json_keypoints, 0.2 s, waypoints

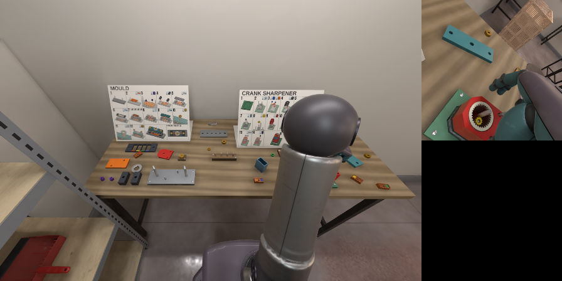R 452 -350 880, -3 -1 -100, 9 -100 1, 89, tips 15 -5 124, 24 98 126, 6 101 125, -10 40 66, -21 39 60. Base. Head 0 45. Camera 24 153 1417, 71 0 -71, 0 -100 0
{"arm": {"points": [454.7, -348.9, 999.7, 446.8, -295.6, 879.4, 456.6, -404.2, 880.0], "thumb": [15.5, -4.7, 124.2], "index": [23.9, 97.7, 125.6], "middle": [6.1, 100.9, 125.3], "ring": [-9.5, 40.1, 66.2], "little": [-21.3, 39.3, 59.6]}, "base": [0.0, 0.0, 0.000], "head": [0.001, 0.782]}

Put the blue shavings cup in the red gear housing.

{"arm": {"points": [455.5, -318.3, 1032.3, 444.7, -276.4, 912.1, 460.2, -362.5, 912.5], "thumb": [15.0, 9.0, 124.5], "index": [23.9, 86.2, 125.4], "middle": [6.1, 89.2, 125.3], "ring": [-9.5, 40.2, 65.5], "little": [-21.2, 39.3, 59.8]}, "base": [0.0, -0.2, 0.000]}
